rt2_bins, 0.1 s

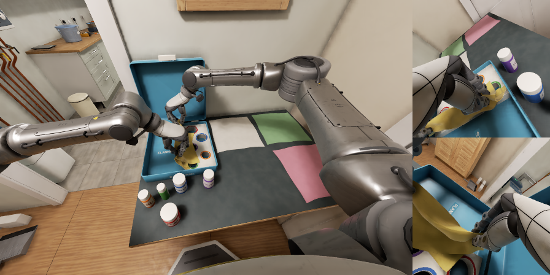R 660 15 114, 0 0 -100, 3 100 0, 1, tips 16 35 136, 26 50 134, 7 53 137, -12 52 131. L 480 21 114, 0 -1 -100, 3 100 -1, 0, tips 17 -40 134, 25 -54 135, 7 -53 135, -12 -51 131. Base. Head -12 46. Camera 136 -15 541, 68 -14 -72, -20 -98 0

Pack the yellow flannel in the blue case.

0 128 132 127 128 128 128 255 128 128 128 128 128 128 128 128 128 128 128 128 128 133 126 128 128 128 255 128 128 128 128 128 128 128 128 128 128 128 128 128 128 128 128 128
